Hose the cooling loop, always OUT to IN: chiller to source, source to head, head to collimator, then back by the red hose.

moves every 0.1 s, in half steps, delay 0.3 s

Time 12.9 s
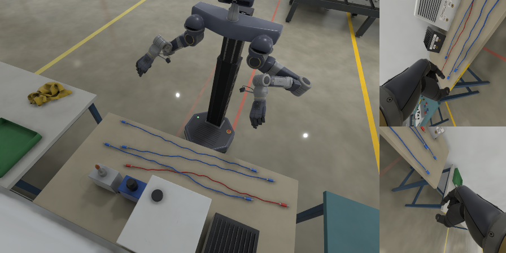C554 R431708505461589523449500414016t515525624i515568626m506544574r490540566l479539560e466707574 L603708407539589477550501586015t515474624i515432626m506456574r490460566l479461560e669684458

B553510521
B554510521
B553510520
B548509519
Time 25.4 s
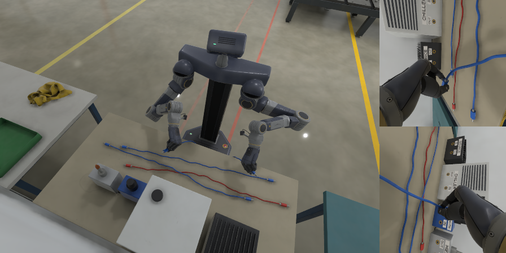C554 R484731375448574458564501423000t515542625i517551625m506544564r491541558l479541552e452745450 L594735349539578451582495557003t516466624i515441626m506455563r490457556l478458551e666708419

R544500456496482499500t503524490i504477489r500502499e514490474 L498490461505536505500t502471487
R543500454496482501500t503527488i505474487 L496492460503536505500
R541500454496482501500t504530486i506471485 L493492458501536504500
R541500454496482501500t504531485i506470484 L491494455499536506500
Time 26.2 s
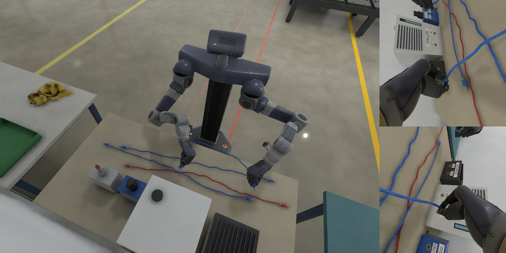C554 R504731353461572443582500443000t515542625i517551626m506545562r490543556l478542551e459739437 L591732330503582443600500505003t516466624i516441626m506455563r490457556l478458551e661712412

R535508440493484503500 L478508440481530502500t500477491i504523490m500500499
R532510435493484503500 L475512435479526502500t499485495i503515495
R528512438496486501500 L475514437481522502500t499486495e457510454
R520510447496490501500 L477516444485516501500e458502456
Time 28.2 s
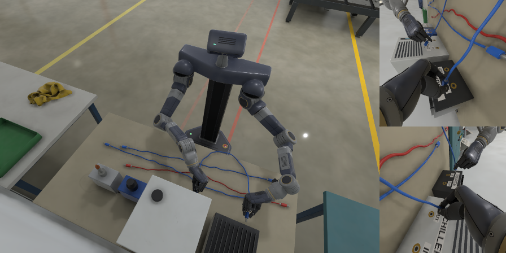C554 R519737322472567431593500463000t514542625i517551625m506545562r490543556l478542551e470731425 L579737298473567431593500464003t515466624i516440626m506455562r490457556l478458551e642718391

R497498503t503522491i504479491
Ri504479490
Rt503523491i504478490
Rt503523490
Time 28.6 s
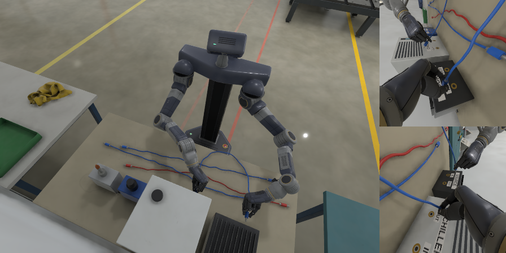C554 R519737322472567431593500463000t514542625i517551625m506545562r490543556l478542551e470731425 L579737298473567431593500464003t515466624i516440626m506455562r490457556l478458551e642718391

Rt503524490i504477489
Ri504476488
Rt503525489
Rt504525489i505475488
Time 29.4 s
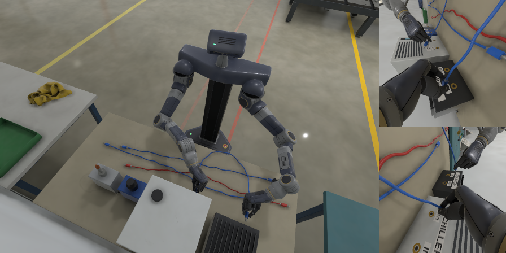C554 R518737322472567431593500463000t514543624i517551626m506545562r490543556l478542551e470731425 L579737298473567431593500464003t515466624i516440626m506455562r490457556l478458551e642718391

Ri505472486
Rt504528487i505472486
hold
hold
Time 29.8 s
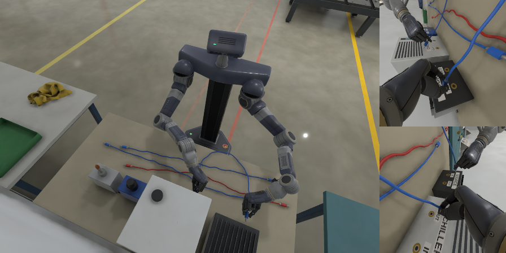C554 R518737322472567431593500463000t514543624i517551626m506545562r490543556l478542551e470731425 L579737298473567431593500464003t515466624i516440626m506455562r490457556l478458551e642718391

Rt504525488i505475487
Rt503517494i503483493
Rt502515494i502485494
hold
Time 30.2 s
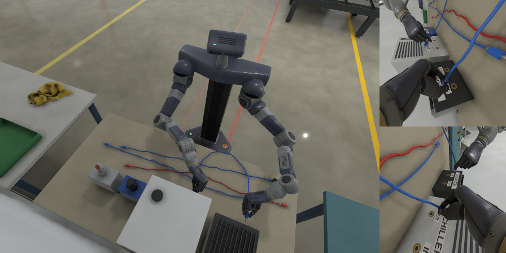C554 R518737322472567431593500463000t514543624i517551626m506545562r490543556l478542551e470731425 L579737298473567431593500464003t515466624i516440626m506455562r490457556l478458551e642718391

Rt503516494i503484493
Rt503517494i503483493
Rt503518493
Ri502482492
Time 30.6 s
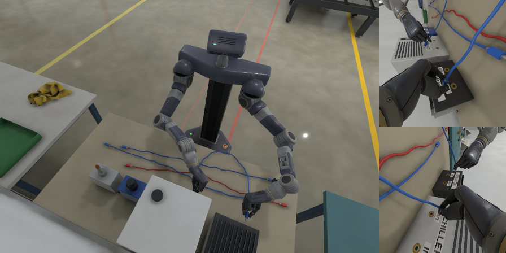C554 R518737322472567431593500463000t514542624i517551626m506545562r490543556l478542551e470731425 L579737298473567431593500464003t515466624i516440626m506455562r490457556l478458551e642718391

Rt502518493
Ri501481492 Lt502485495
Rt503519492
Rt503520492i503480491
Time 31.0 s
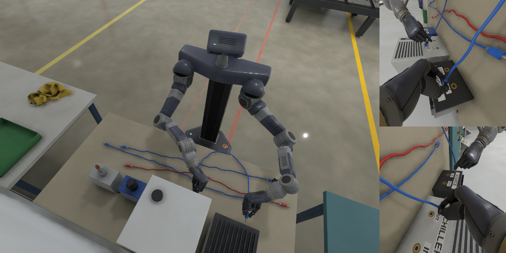C554 R518737322472567431593500463000t514543624i518551626m506545562r490543556l478542551e470731425 L579737298473567431593500464003t515466624i516440626m506455562r490457556l478458551e642718391

Ri502480491
Rt503521491i502479490
Rt503522491
Ri504478490
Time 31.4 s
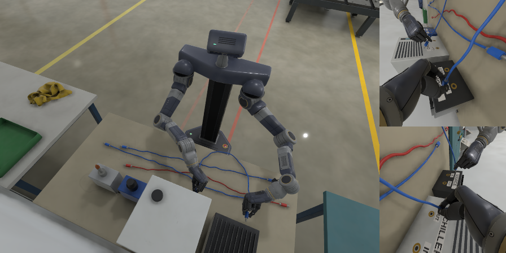C554 R518737322472567431593500463000t515542625i518551626m506545562r490543556l478542551e470731425 L579737298473567431593500464003t516466624i516440626m506455562r490457556l478458551e642718391

Rt504523490i504477489
hold
Rt504524490i505476489
Rt504524489i504476488
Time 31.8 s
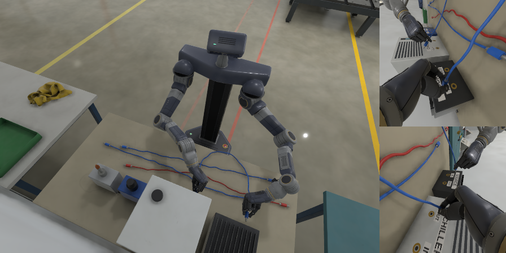C554 R518737322472567431593500463000t514543624i517551626m506545562r490543556l478542551e470731425 L579737298473567431593500464003t516466624i516440626m506455562r490457556l478458551e642718391

Rt504525489i505475488
hold
Rt504526488i505474487
hold
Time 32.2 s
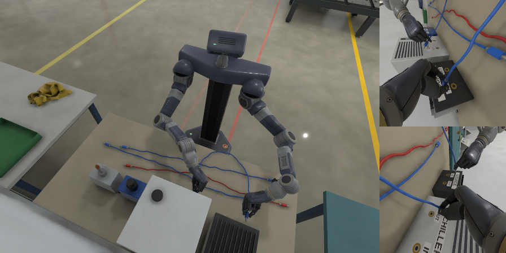C554 R518737322472567431593500463000t514543624i517551626m506545562r490543556l478542551e470731425 L579737298473567431593500464003t516466624i516440626m506455562r490457556l478458551e642718391

Rt504527487i505473486
Rt505528487
Ri506472486
Rt505529486i505471485
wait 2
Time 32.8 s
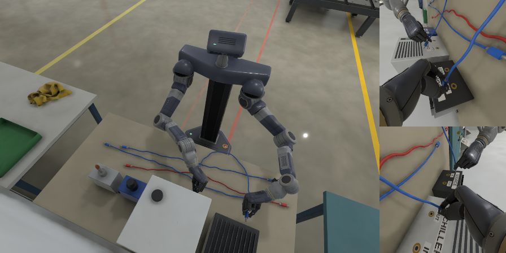C554 R518737322472567431593500463000t514543624i517551626m506545562r490543556l478542551e470731425 L579737298473567431593500464003t516466624i516440626m506455562r490457556l478458551e642718391

Rt504527487i505473486
Rt503519493i503481492
Rt503515495i502485494
hold
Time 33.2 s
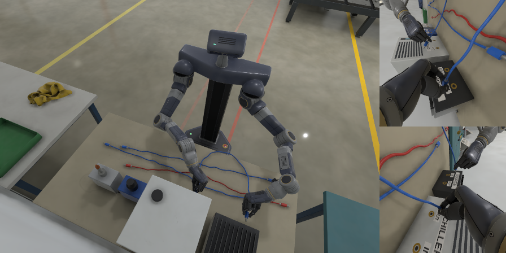C554 R518737322472567431593500463000t514543624i517551626m506545562r490543556l478542551e470731425 L579737298473567431593500464003t516466624i516440626m506455562r490457556l478458551e642718391

Rt503516494
Ri503484494
Rt503517493i503483493
Ri503482493
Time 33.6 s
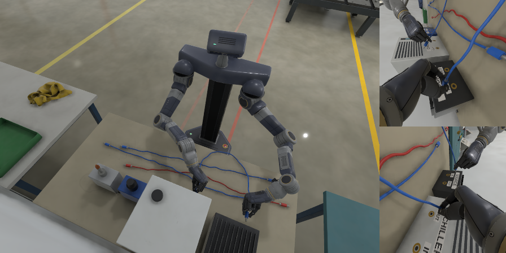C554 R518737322472567431593500463000t514542625i517551626m506545562r490543556l478542551e470731425 L579737298473567431593500464003t516466624i516440626m506455562r490457556l478458551e642718391

Rt503518493
Rt502521493i502481492
hold
Rt502522492i502480491
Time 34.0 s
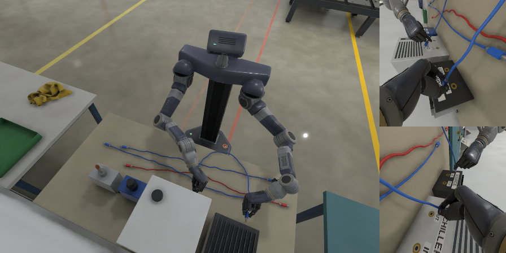C554 R518737322472567431593500463000t514541625i518550625m506545562r490543556l478542551e470731425 L579737298473567431593500464004t516466624i516440626m506455562r490457556l478458551e642718391

Rt503522491
Rt503522491i503478490
Rt503523491
hold
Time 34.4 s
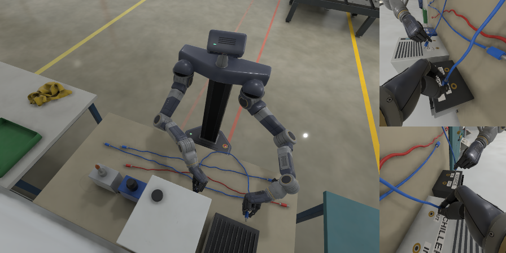C554 R518737322472567431593500463000t514542625i517551626m506545562r490543556l478542551e470731425 L579737298473567431593500464004t516466624i516440626m506455562r490457556l478458551e642718391

Rt504524490i504477489
Ri504476489
Rt504525489i504476488
Ri504475488
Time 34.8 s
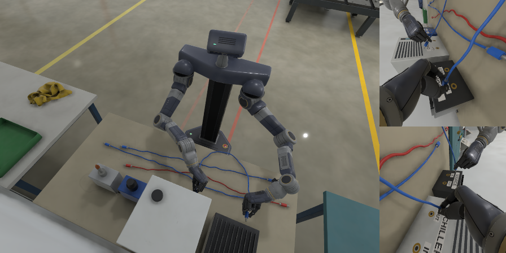C554 R518737322472567431593500463000t513543625i517551626m506545562r490543556l478542551e470731425 L579737298473567431593500464004t516466624i516440626m506455562r490457556l478458551e642718391

Rt504526489
Ri504474487
hold
hold
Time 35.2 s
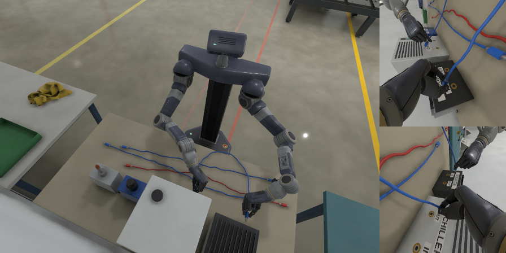C554 R518737322472567431593500463000t514543625i517551626m506545562r490543556l478542551e470731425 L579737298473567431593500464004t516466624i516440626m506455562r490457556l478458551e642718391

hold
hold
hold
hold
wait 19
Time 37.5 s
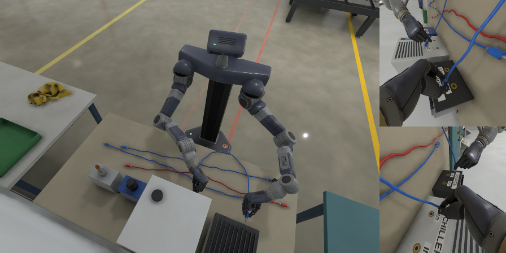C554 R518737322472567431593500463000t513543625i517551626m506545562r490543556l478542551e470731425 L579737298473567431593500464004t516466624i516440626m506455562r490457556l478458551e642718391

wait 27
Lt500484495
hold
hold
hold
hold
hold
hold
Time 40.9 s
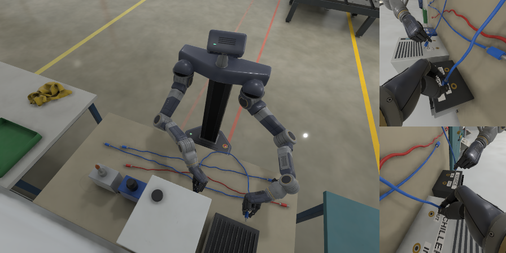C554 R518737322472567431593500463000t513543625i517551626m506545562r490543556l478542551e470731425 L579737298473567431593500464003t516466624i516440626m506455562r490457556l478458551e642718391

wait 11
R499498504
R499500514500504500500
R498506526500510500500
R494514538500516500500
R489518543500522500500
R485524542500530500500t505528488i505472486
R479528539498536500500t505530486i505470484
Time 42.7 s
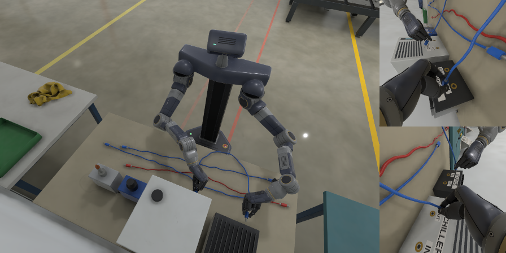C554 R518738326469567433591500458000t513543625i517551626m506545562r490543556l478542551e469734427 L579737298473567431593500464003t515466624i516440626m506455562r490457556l478458551e642718391

R476534536500536500500t505531485i506469483
R473538531500536500500
R478544524500532502500
R484546519500524502500
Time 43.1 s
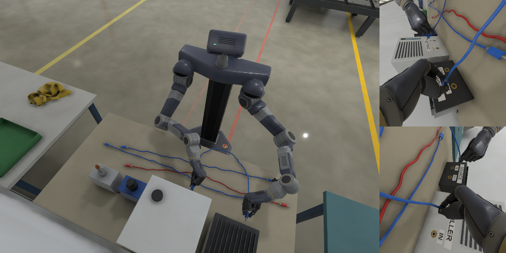C554 R514744335454567441579499438000t513543625i517551626m506545562r490543556l478542551e470742432 L579737299473567431593500464003t515466624i516440626m506455562r490457556l478458551e642718391

R487542512500518500500t505528487i506472485
R492536507500512500500t504520492i504480491
R495526505500506500500t503515495i503484494e501506504
R497516505500504500500
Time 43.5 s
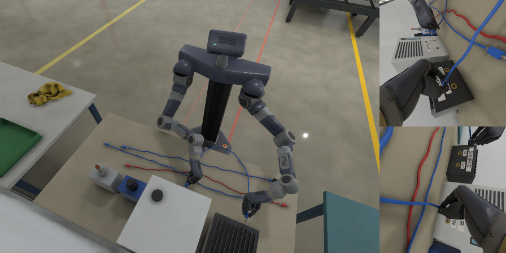C554 R509754340443567453563500423000t513543625i517551626m506545562r490543556l478542551e473748437 L579737298473567431593500464003t515466624i516440626m506455562r490457556l478458551e642718391

R497506503
Rt503516494
hold
hold
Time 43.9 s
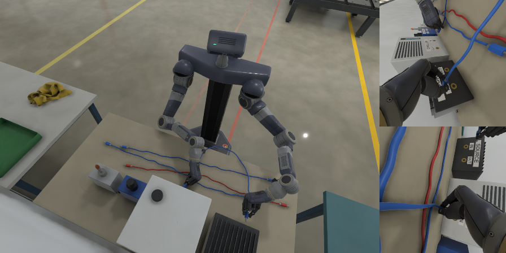C554 R508759340440567456559500420000t513543625i517552626m506545562r490543556l478542551e473749438 L579737298473567431593500464003t515466624i516440626m506455562r490457556l478458551e642719391

hold
hold
hold
hold
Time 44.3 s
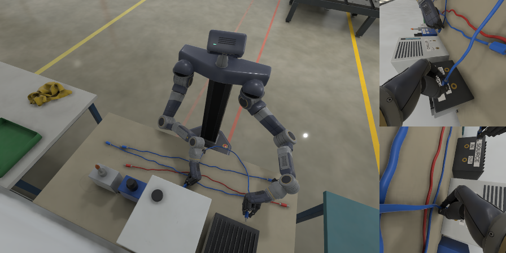C554 R508759340440567456559500420000t513542625i517552626m506545562r490543556l478542551e473749438 L579737299473567431593500464003t515466624i516440626m506455562r490457556l478458551e642718391

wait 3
Rt503515495i503485494
Rt502503498i500497498m500499504r500499502l501499502
Rt501485500i498518502m500500507r500499503l500499504
Rt500479500i494526500m500499510r500499506l501498508 Lt502484495
Rt501474499i497527499m500499508r500499505
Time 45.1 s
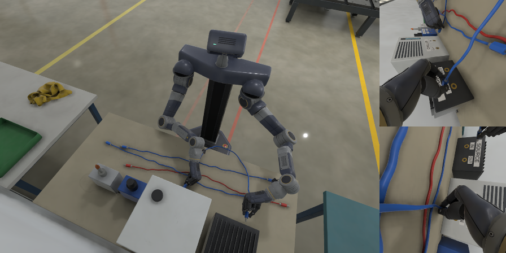C554 R508759340440567455560499420000t515542625i521550626m506545563r490543556l478542551e473749437 L579737299473567431593500464003t515466624i516440626m506455562r490457556l478458551e642718391

R498498502t500483499i498515498m500500502
Rt500492499i499505499m500500502r500500502
Rt500498500r500500502l500499501
Rr500500502
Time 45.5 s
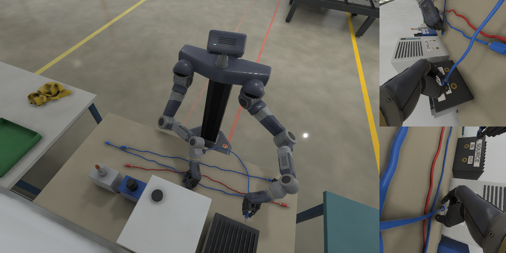C554 R508759340440567456559500420027t515518624i515577625m506543573r490541562l479540558e473749438 L579737298473567431593500464003t516466624i516440626m506455562r490457556l478458551e642719391

hold
Rr500499501
Rr500499501
hold
Rr500500501
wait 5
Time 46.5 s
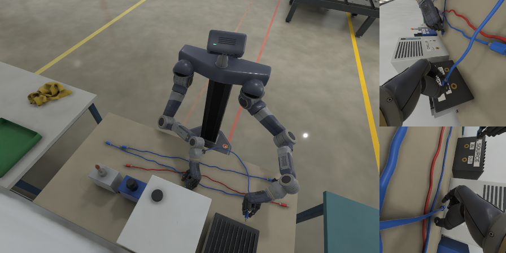C554 R508759340440567456559500420030t515516624i515578625m506543574r490540566l479539560e473749438 L579737299473567431593500464003t516466624i516440626m506455562r490457556l478458551e642719391

hold
R500494502
R497478503503500497500
R497466503508500491500
R496462501511500486500
R494464501514500481500
R494468501515500479500
R496474499515500479500
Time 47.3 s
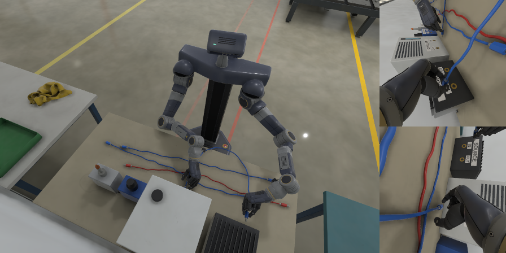C554 R508754340443571458560500420030t515516624i515578625m506543574r490540566l479539560e473746434 L579737299473567431593500464003t516466624i516440626m506455562r490457556l478458551e642719391

R496478499514500481500
R496484501512500484500
R498488502508500490500
R498492502506500493500
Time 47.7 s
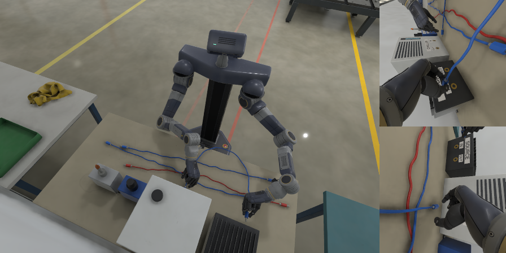C554 R507749340456583467560500420030t515516624i515578625m506543574r490540566l479539560e472741430 L579737298473567431593500464003t516466624i516440626m506455562r490457556l478458551e642719391

R498494502503500495500
hold
R500498502500500498500
R500498502
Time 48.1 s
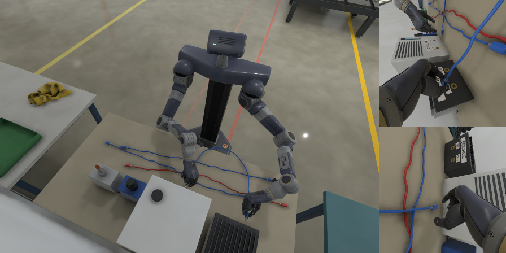C554 R507747340462588472560500420030t515516624i515578625m506543574r490540566l479539560e472739429 L579737298473567431593500464003t516466624i516440626m506455562r490457556l478458551e642719391

hold
hold
R498498502498494500500t500505500i500495500
R496498499498484502500i500491500
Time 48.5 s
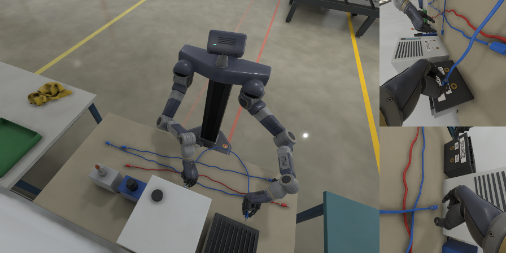C554 R507746340463589473560500420030t515516624i515578625m506543574r490540566l479539560e472739429 L579737299473567431593500464003t516466624i516440626m506455562r490457556l478458551e642719391

R495498497497476503500t500505500i500496500 Lt500484495
R493498494495472503500t500504500i500496500
R495498495493468503500t500504500i500497500
R495500495495466503500t500504500
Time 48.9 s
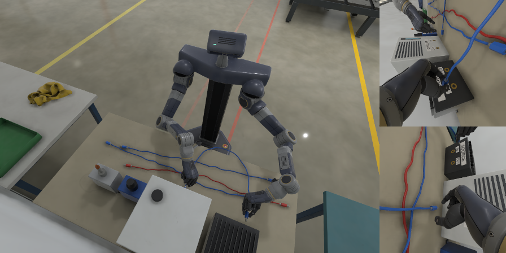C554 R507746339465588468568500427022t515520624i515571625m506543574r490540566l479539560e471739430 L579737299473567431593500464003t516466624i516440626m506455562r490457556l478458551e642719391

R493500492495466503500t500506499i501494499
R493500492493466503500t500502500i500499500
R493502492491466504500t500508498i501492498m500500499r500500499l500500499
R493504492489466506500t500498500i500502500m500500501r500499500l501500500
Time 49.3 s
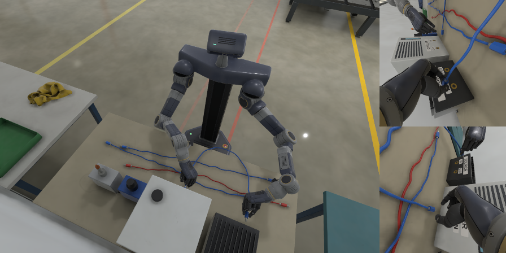C554 R506746337473586456584499446016t515525624i515568625m506543574r490540566l479539560e468739431 L579737299473567431593500464003t516466625i516440627m506455562r490457556l478458551e642719391

R493516494484474507500i500502501r500500501
R495528497477486509500t500496501m500500501r500500501l500500501
R498538500476494509500i499501501e496538536
R500542502478498506500
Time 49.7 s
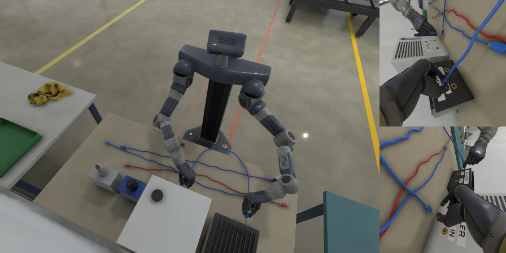C554 R505748334481580443595500468013t515527624i516567625m506543574r490540566l479539559e466740433 L579737298473567431593500464003t516466625i516440627m506455562r490457556l478458551e642719391

R497540503485500503500
R499534504489500502500
R499524504493500503500
R501514504496500501500
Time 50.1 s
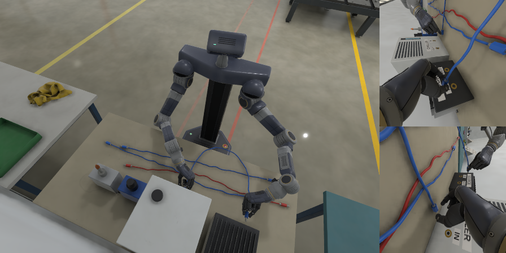C554 R505756333479570431595500470016t515525624i515568626m506543575r490540566l478539560e467748441 L579737299473567431593500464003t516466625i516440627m506455562r490457556l478458551e642719391

R499504504
hold
hold
hold
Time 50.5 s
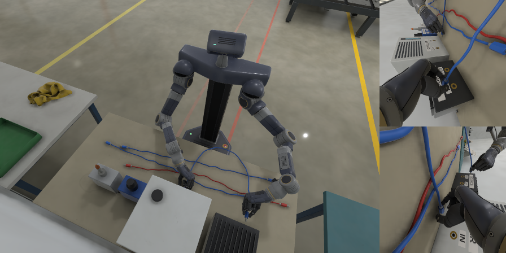C554 R505760333478567429595500470016t514526624i515569626m506543575r490540566l478539560e468751443 L579737299473567431593500464003t516466625i516440627m506455562r490457556l478458551e642719391

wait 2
Ri501499499
Rt501504500i501494499
Rt501505500
R500500502i500496500
Rt501504500i500496500
R500498502t501504500
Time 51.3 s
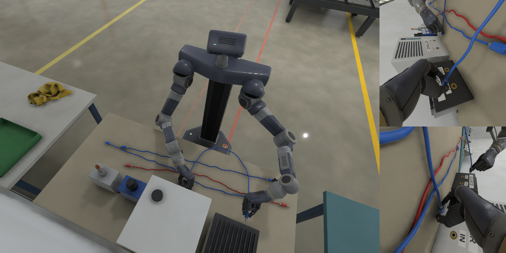C554 R505760333478567429595500470012t514528624i515565625m506543575r490540566l478539560e468751443 L579737299473567431593500464003t516466625i516440627m506455562r490457556l478458551e642719391

Ri501496500
Rt501504500i501496500
Rt500504500i500496500
Rt501500500i500499500
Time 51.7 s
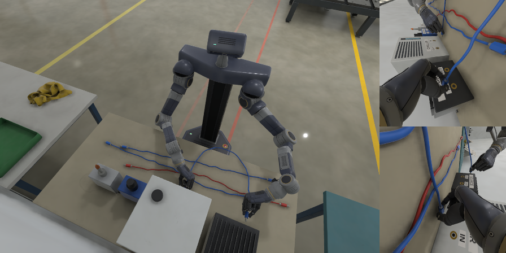C554 R505760333478567429595500470006t515532624i515562625m506543575r490540566l478539560e468751443 L579737298473567431593500464003t516466625i516440627m506455562r490457556l478458551e642719391

R498500502t501510496i501489496m500500498r500500498l501501498
Rt502519492i503481492m500500497r500500497l501500497
R500494502t501513496i502488496m500500497
R499486504m500500497r500500497l501500497
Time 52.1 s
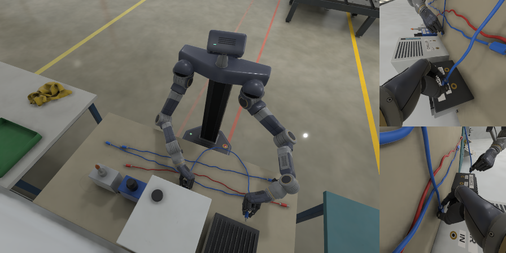C554 R505760333478567429595500470004t515533624i515560625m506543574r490540566l479539560e468751443 L579737299473567431593500464003t516466625i516440627m506455562r490457556l478458551e642719391

R499470504m500500497r500500497
R501454506m500500497l501500497
R502434509502500500500m500500497r500500497l500500498
R506422511504500499500
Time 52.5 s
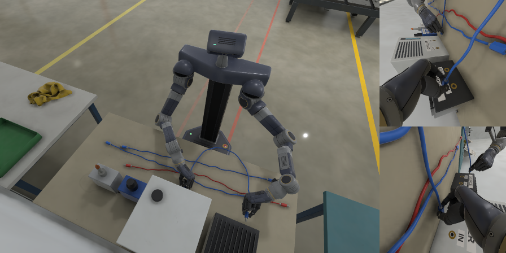C554 R505757333478567429595500470003t515534624i516560625m507544570r490540562l479539556e467750442 L579737298473567431593500464003t516466625i516440627m506455562r490457556l478458551e642719391

R510414521509500498500m500500497r500500497l500500498
R516412530513502497500
R529428529522504492500m500500497r500501498l500501498
R539450517526504491500
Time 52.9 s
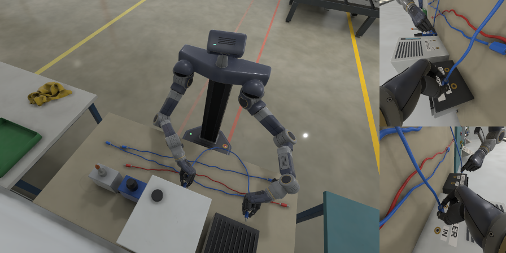C554 R506741336478570431595500470003t515534624i516560625m507544567r491540559l479539554e465743436 L579737298473567431593500464003t516466625i516440627m506455562r490457556l478458551e642719391

R548476488520506494500m500501497
R551496462509508498500r499501499l500501499
R537510461491506502500t502513496i502487495
R518514473476504507500t502516495i503484494r499501499l500501499
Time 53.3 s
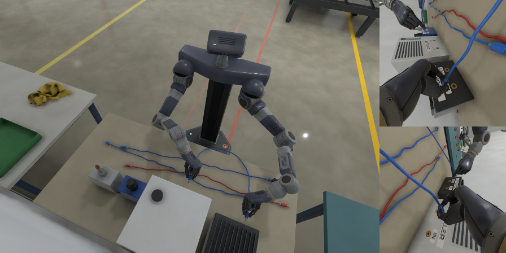C554 R514730339480581444594500467003t515534624i516560625m507544564r491541557l479540552e468732426 L579737299473567431593500464003t516466625i516440627m506455562r490457556l478458551e642719391

R505520477471502510500t503519493i504481492r500502499
R496520471476500509500t502512496i502489496e500516510 Lt501484494i501514495
R493518468487500505500l500501500
R492516472494500501500
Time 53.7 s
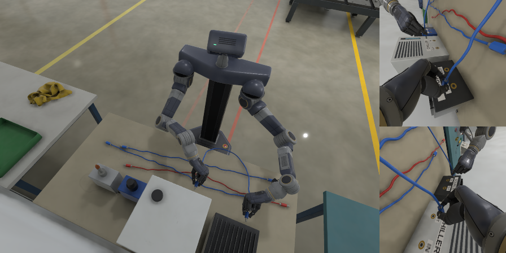C554 R520733330474572436593500463003t515534624i517559625m507545563r490542556l478541551e472734425 L579737299473567431593500464003t516466625i516440627m506455562r490457556l478458551e642719391

R496510483496500499500
R495504493
R496500499
hold
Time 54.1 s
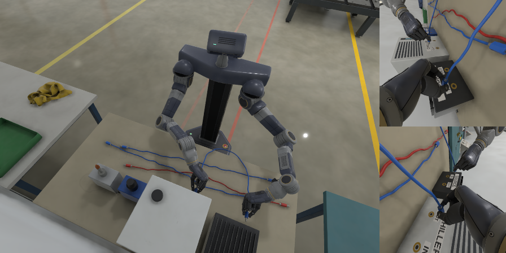C554 R519736324473567431593500463003t515534624i516560625m507545563r490543556l478542551e472734426 L579737298473567431593500464003t516465624i515440626m507455562r490457556l478458551e642719391

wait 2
R500498502
R498508502
R496522499502500500500
R495536495504500499500
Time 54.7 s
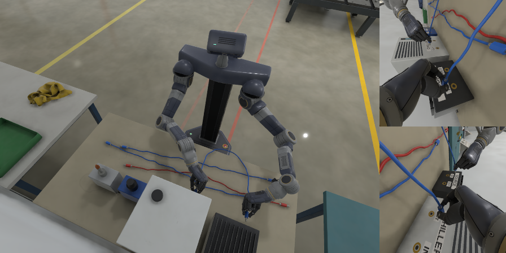C554 R518737323473567431593500463003t515534624i516560625m507545563r490543556l478542551e473734426 L579737298473567431593500464003t516465624i515440626m507455562r490457556l478458551e642718391

R496542491
R492538490502500498500
R492526490
R494512490502498498500
